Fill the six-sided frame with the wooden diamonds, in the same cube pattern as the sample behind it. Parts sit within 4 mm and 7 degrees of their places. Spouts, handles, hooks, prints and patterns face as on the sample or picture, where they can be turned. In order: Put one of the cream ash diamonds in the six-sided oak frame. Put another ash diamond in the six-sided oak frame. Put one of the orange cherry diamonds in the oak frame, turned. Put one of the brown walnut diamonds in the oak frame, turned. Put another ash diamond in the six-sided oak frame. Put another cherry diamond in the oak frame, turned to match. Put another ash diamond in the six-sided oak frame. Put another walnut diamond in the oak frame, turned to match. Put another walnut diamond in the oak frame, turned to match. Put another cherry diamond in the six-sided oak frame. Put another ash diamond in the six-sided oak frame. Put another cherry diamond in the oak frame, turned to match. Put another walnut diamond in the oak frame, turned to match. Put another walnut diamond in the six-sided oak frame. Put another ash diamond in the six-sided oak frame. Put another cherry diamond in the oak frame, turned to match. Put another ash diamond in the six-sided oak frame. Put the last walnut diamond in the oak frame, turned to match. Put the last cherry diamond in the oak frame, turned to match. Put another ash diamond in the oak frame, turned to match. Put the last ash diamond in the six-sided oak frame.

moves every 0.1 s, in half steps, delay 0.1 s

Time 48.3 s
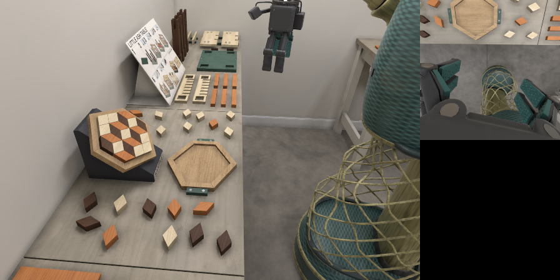C536 R544567435500600500535500594112e575495551

hold
B500500504
B500500513
B500500526
R499500496 B500500539
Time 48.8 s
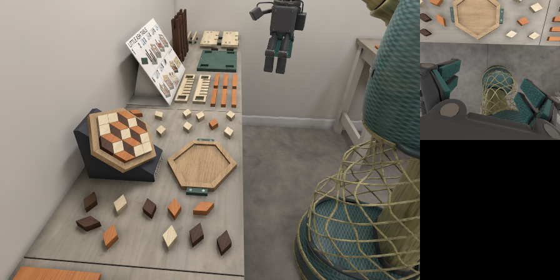C536 R545567430500600500531500595112e572495547

B500500550
R501500498 B500500559
R501500498 B500500567
B500500572
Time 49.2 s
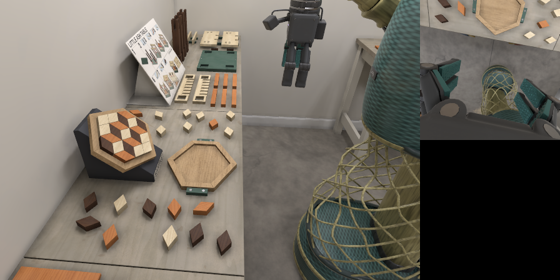C536 R551567411500600500517500599112e562495533

B500500575
B500500576
B500500575
B500500570
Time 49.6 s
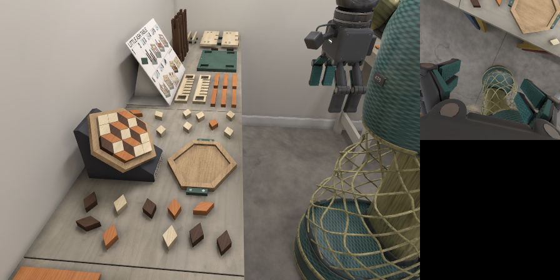C536 R565567382500600500494500600112e549495504

B500500563
B500500555
B500500545
R500500502 B500500533
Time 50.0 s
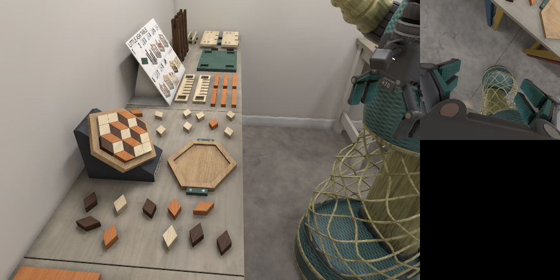C536 R582567361500600501475499597112e542495474

B500500521
R499500502 B502500510
R497498503 B510500509
B525500517
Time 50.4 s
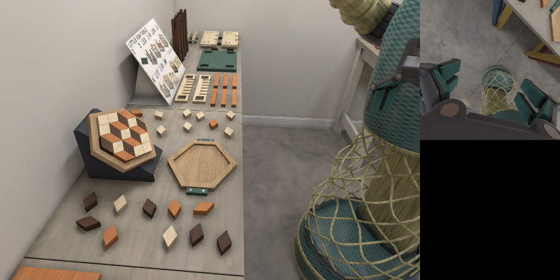C536 R586567357500600500470500596112e540495467

R495504497 B538501528
R494506493 B545501534
B545501533
B537501527
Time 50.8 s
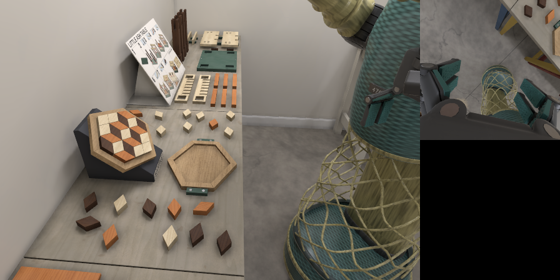C536 R579567344500600500463500593112e527495453

B523501518
R503498503
R505496505
hold
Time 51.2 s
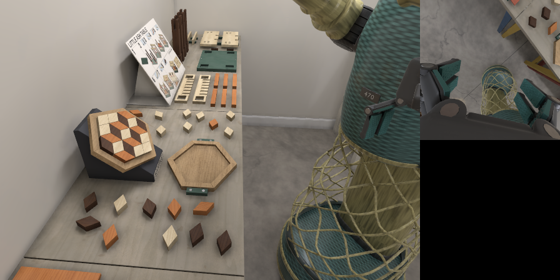C536 R577567338500600500459500591112e517495442

hold
hold
hold
hold
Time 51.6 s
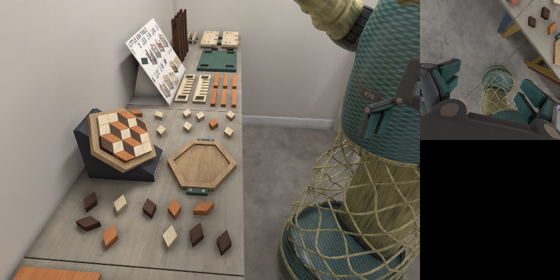C536 R576567338500600500459500591112e517495442

hold
hold
R484500502500504500460
R463500507500510500460
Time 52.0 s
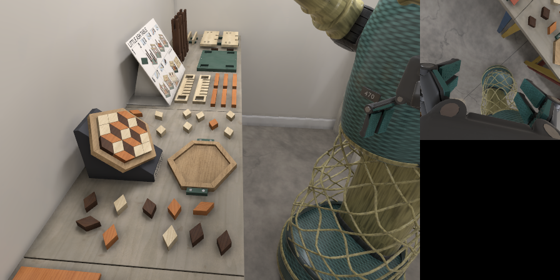C536 R575567338500600500460500592110e517495442

R431502512500520500460
R410506517500530500460
R397510518500536500472
R397514518500536500500
